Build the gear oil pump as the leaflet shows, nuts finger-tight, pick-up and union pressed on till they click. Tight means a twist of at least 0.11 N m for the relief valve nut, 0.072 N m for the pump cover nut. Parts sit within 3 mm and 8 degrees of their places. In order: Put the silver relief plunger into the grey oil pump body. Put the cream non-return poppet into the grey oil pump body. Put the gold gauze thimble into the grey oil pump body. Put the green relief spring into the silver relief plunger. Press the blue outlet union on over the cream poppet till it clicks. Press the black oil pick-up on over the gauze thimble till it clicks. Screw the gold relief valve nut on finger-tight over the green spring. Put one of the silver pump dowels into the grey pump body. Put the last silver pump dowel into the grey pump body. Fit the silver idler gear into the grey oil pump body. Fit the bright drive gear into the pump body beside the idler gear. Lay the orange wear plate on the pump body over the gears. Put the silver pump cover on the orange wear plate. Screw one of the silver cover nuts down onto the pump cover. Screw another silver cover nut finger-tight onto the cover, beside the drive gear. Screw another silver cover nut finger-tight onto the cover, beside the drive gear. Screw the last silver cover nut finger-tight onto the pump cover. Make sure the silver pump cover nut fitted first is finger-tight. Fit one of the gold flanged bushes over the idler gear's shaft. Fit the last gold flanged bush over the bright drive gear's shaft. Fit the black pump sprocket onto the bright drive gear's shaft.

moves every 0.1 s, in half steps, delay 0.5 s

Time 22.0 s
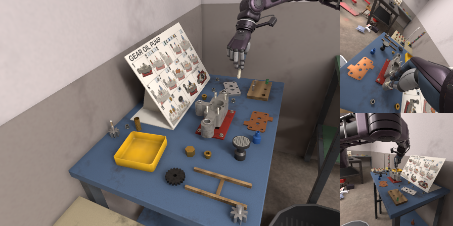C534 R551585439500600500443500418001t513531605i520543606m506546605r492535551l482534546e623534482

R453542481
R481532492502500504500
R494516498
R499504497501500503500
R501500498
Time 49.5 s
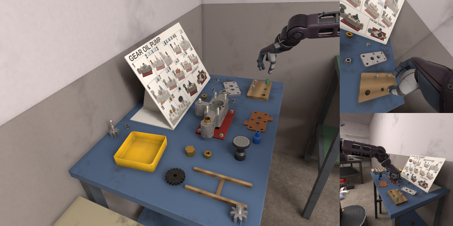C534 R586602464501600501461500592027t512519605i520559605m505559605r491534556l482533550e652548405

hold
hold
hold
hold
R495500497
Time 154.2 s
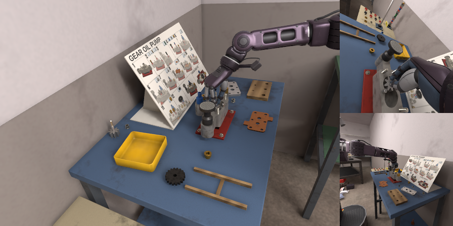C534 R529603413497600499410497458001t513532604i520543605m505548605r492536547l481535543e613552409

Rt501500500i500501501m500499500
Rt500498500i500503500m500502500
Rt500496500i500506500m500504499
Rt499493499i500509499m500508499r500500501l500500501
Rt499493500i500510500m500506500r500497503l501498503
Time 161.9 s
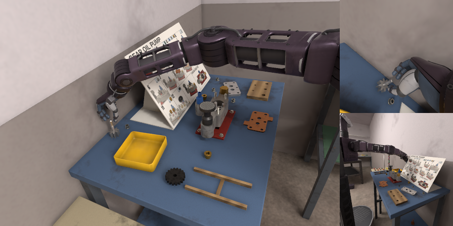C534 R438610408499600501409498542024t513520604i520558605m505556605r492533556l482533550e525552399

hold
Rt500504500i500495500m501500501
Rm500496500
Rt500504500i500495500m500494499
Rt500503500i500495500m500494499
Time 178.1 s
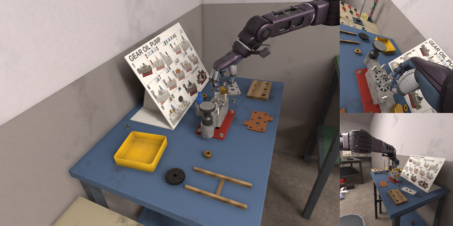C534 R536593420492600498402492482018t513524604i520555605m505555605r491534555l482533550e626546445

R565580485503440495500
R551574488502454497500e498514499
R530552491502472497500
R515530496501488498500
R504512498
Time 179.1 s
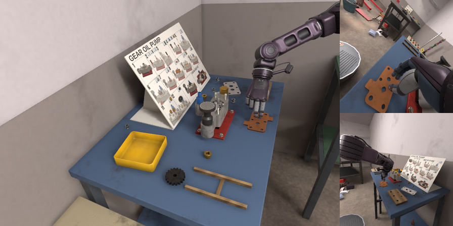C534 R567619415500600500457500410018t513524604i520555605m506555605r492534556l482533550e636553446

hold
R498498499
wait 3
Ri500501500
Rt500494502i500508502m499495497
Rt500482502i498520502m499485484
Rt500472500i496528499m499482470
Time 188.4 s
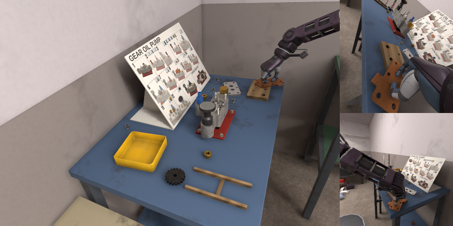C534 R596625478499600500406500466008t514525591i515553592m505538552r492536547l482535542e657550445

Rt500497500
hold
Ri500501500
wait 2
R498496499t500498501
R499480497500506500500
R499462497500514500500
R499456497500532500500t500501500i500501500m500499503r500500501l500500502
R502460497500550500500m500499505r500500503l500499502
R502476497500564500500r500497504l500498505
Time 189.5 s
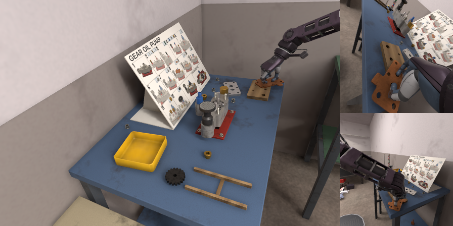C534 R596625478500600500406500465013t514522590i514557591m505538552r492536547l482535542e657550445

R501490498500570500500m500500505r500498505l500499503
R501498498500568500500m500500505r500499502l501498503
R499498497500560500500r500500502l501499502
R499498497499554502500m500500503r500500502l501499502
R499498497499552502500r500499502
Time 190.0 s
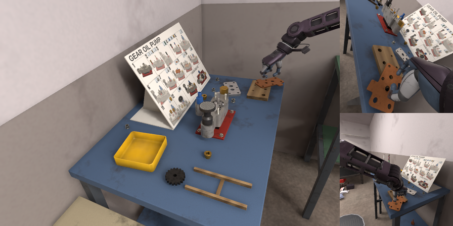C534 R597618478500600501401500486014t514521591i514558591m505537555r492536548l482535544e664545444

R498500496500552500500r500500502
R499498497500554500500l500501501
R501498498500564500500
R500498500500570500500r500500501
R497498501502570501500
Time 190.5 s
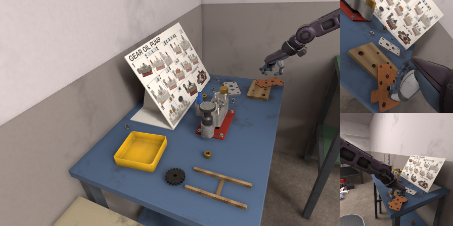C534 R597617478500600500410500543013t514521591i514558591m505537562r492534554l482532549e668537442

R498500499502560501500
R501500498502542501500
R499498497500522500500
hold
hold
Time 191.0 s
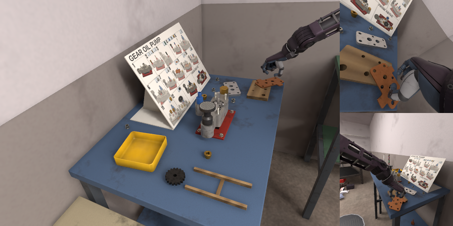C534 R598616478500600499438501579013t514521591i514558591m505537562r492534555l482533550e668538442

hold
Ri500500501
Rt501497504i500505506m499500505
Rt500487512i501515513m499505522
Rt500477513i501525512m499525538
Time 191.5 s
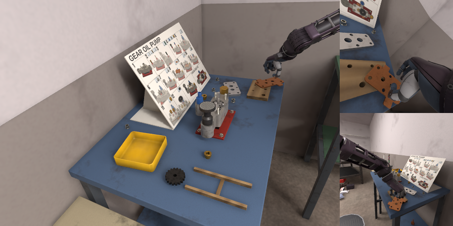C534 R597616478500600500466500594013t514521591i514558591m505537562r492534556l482533550e665541443

Rt499473508i505524506m501547536
Rm502543521
Rt499491499i502504499m500526505
Rt499496499i502502499m500514499
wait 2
R501508498t500504501i500496500m500495500
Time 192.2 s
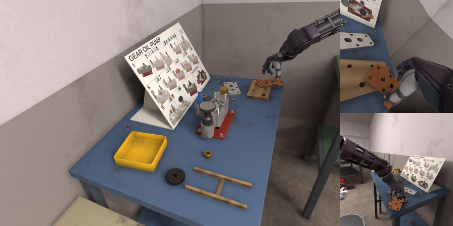C534 R597616478500600500466500594059t514499605i517585605m505558601r492534556l482533550e665541443

R503516499500502500500i500496500m500495500
R501526498t500506501i500498500m500495500
R498530499t500505501i500502499m500496500
R498526499t500504500i500503498
R501516498i501504498
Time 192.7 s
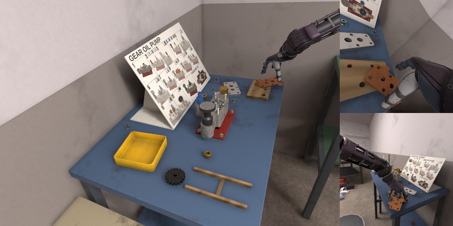C534 R597616478500600500466500594081t513489603i520586605m505589605r492534556l482533550e665541443

R499508497t500507501i500504499m500497500r500500499
Rt499500500i501504498m500499500r499500500
Rt500499500i500503498r499500500
Ri500502498m500501500r500500501
Ri500503498r501500500
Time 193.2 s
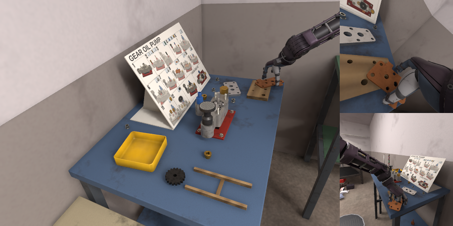C534 R598622478500600500467500594071t513497605i519579607m505582605r492534556l482533550e663543444

Rt500503500m500495500
Ri501503498m500495500
Rt500503500i501508498m500495500
Rt500503500m500495500
Rt500503500m500495500
Rt500503500m500495500
Rt500503500m500501500
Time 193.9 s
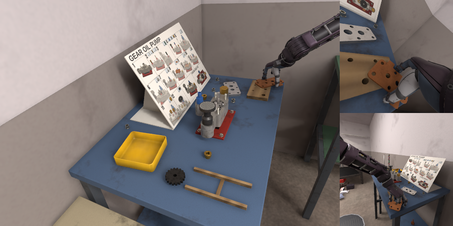C534 R598624478500600500467500594068t513499605i519579607m505579605r492534556l482533550e663544444

R499498497t500501500i499499500m500499500
Rt500514500i499492502m500492499r500500498l500500499
Rt501527497i499486503m500485497l500500498
Rt502533494i499484503m500482496r500500497
Rt501530494l501500498
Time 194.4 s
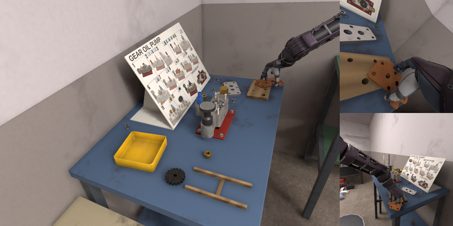C534 R598623478500600500467500594064t513504605i520587605m505573605r492534555l482533550e663544444

Rt501530493i500491500m499478495r500500498l501500498
Rr500500498
Rr499500498l500500498
hold
R499490497r500500498l500500498
R499484497
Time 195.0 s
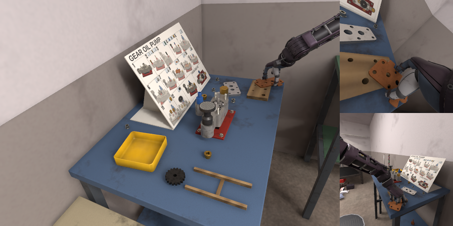C534 R598623478500600500467500594053t514509605i519576608m505574605r492534552l483533547e663544444

R499478497
R499478497t500529494r500501499l500501499
R499484497
hold
Rt499529493r499501499l500501499
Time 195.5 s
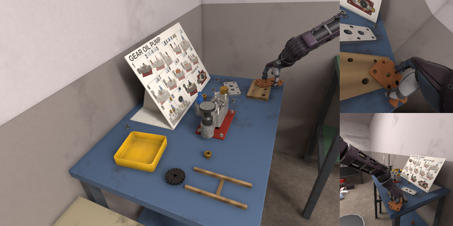C534 R598623478500600500467500594053t514509605i519575607m504574605r492533550l482533545e663544444

hold
hold
hold
Rm501478495r500501499
Re507510500
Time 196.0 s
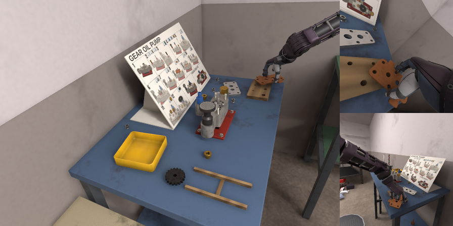C534 R598620478500600500467500594053t514509605i519575607m504574605r492534548l482534544e664542444

hold
hold
hold
hold
hold
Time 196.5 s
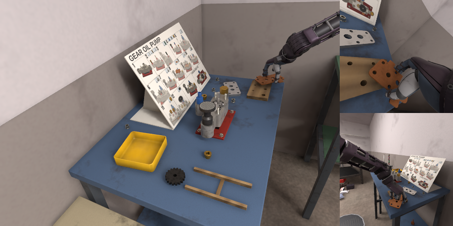C534 R598620478500600500467500594053t513509605i519575607m505574605r491535547l482535543e664542444

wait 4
R499488497
R499474497
R499448497t502530494
R499424497
R498410499
R498412499
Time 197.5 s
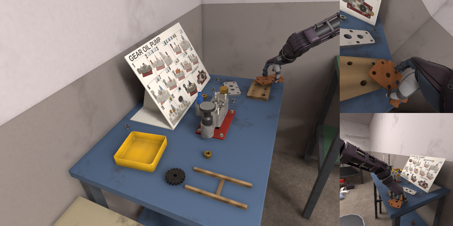C534 R598620478500600500467500594053t512509605i520575607m506574605r491536547l482535543e665544444

R499436497
R499460497
R498482499
hold
hold
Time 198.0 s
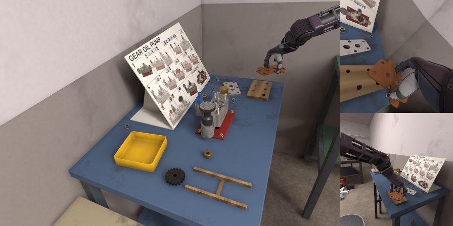C534 R598606478500600500467500594053t513509605i520575607m506574605r491536547l482535543e669540442

hold
hold
R493500493500498500500
R472506481500494500500
R441512463500486500500e463532516
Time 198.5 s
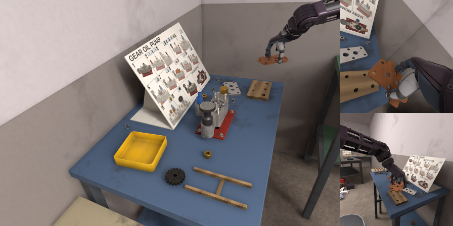C534 R598597478500600500467500594053t513509605i520575607m506574605r491536547l482535543e671538441

R408516444500478500500e440544522
R379510425500470500500
R359500404500462500500
R345482386500454500500
R346462374500450500500e368520504
R353442364501448503500e365478494
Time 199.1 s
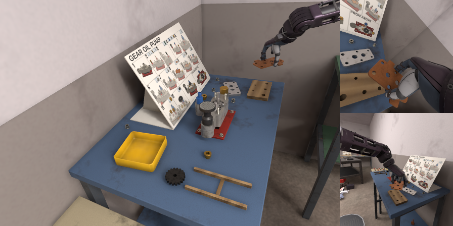C534 R590599473500600499461500592053t513509605i520575607m506574605r491536547l482535543e667541443

R370426366501450503500
R395422373502454501500
R420428392500462500500
R445440416499470502500t503530494
R469460446499480502500e468448483
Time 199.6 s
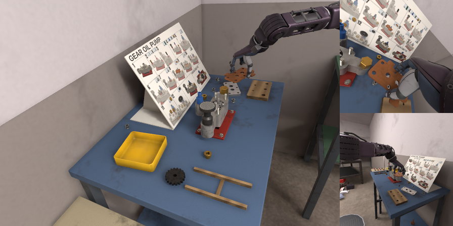C534 R554595447501600499430501572053t513509605i520575607m506574605r491536547l482535543e640552447

R487478472e488454492
Re501474498
hold
Rt500530494m499478495
hold
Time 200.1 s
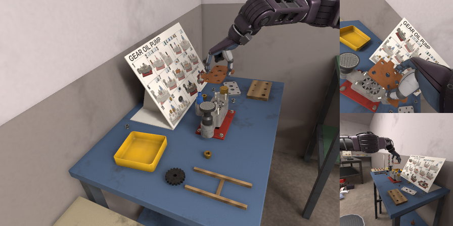C534 R531579420501600500410501544053t514509605i520575607m506573605r491536547l482535543e614545441

hold
hold
R504496498t499530493
hold
hold
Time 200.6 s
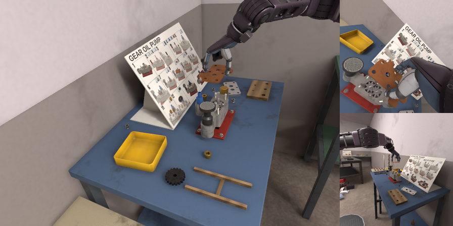C534 R530578419500600499409500542053t515509605i520575607m506573605r491536547l482535543e612539440

hold
R502510497e500500500
R502528497e504496501
R502560497e503512502
R502580497e499526502
R502572497
R501548496
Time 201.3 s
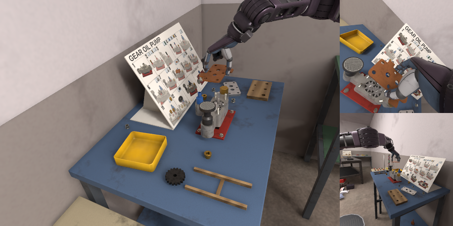C534 R531578419500600499409500542053t514509605i520575607m505573605r491536547l482535543e612539440

R501520496
R502506497
hold
hold
R502496497
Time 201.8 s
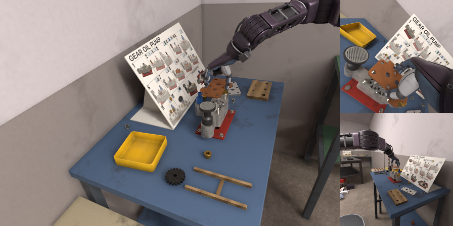C534 R531592419500600500409500542053t514509605i520575607m505573605r491536547l482535543e612543440

R504498498497498501500t499530494
R506500499495494504500
R507504500495492504500
R506506499
R502508497
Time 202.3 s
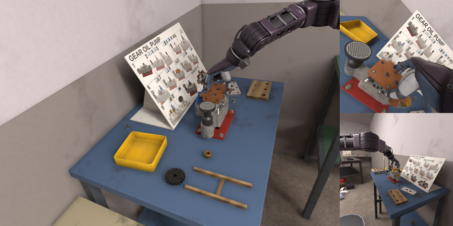C534 R531595418500600499409500542053t514509605i520575607m505573605r491536547l482535543e612544440

R501510496
R502510497
R501510498
R501508498
R502508497
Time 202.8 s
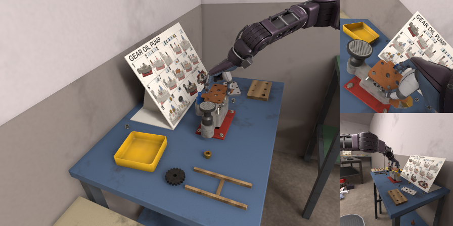C534 R531597419498600497408500539053t512508605i520574607m505573605r491536547l482535543e614545441

R502506497
hold
R501498498
hold
hold
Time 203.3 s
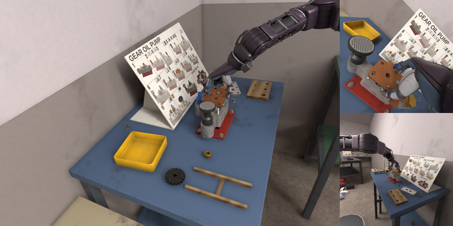C534 R531600418498600497408500539053t512508605i520574607m505573605r491536547l482535543e614547441

R499498497497502501500t502530493
R499502497496504502500
R499504497496504502500
R502506497
R502506497
R502508497
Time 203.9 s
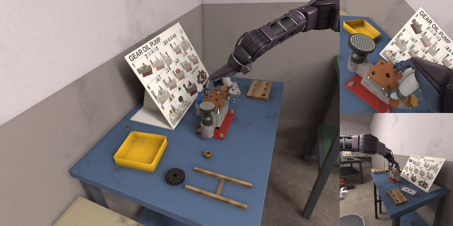C534 R531601418498600496408500539053t512508605i520574607m505573605r491536547l482535543e614547441

R499508497
R499506497
R502506497
R502506497
R501508498
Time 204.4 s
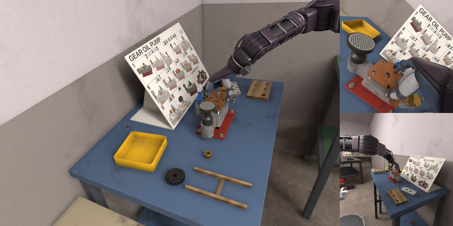C534 R531603418497600494409500541053t513509605i520574607m505573605r491536547l482535543e614548441

R501508498
R502506497
hold
hold
R501496498
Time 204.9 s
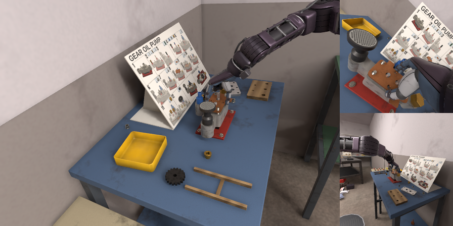C534 R531605418497600494409500541053t513509605i520574607m505573605r491536547l482535543e614549441

hold
hold
R501498498t501522497i499495500m500484497
Rt500506500i500499500m500495500
Rt500499500i500501500m500501500
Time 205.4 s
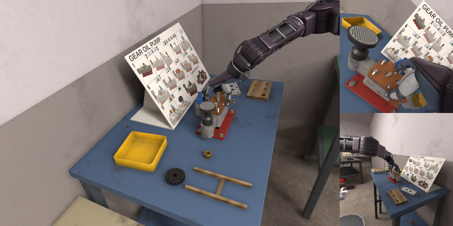C534 R531607418497600494409500541053t513509605i520574607m505573605r491536547l482535543e614550441

Rt500497500i500503500m500504500
Rt500497500i500504500m500504500
Rt500494500i500504500r500499501l500500501
Rt500494500i500503500r500498503l501498502
Rt500496500i500502499r500499505l500498504
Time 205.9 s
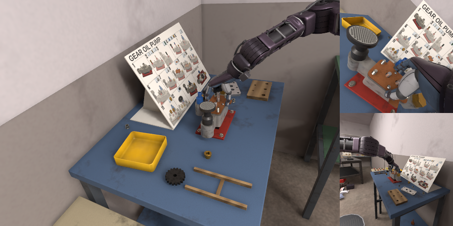C534 R531607418497600494409500541054t513507605i519575607m505574606r491536547l482535543e614550441

Rt500499500i501500499r500499504l500499503
Ri501497499l500500502
R502496497i500497499r500500502l500500501
R502482497t500501500r500500502l500500501
R503466499l500500501
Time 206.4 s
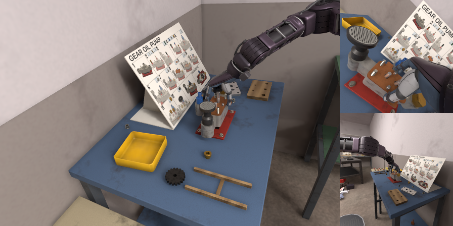C534 R531606418497600494409500541066t513501605i519580607m505578606r492534549l482534544e614550441

R506460509501498498500r500500502l501500501
R512464525503494499500l501500501
R522478553503488499500r500500502l500500501
R535492581503484499500r500500501l500500501e563492520
R545498602503480499500l500500501
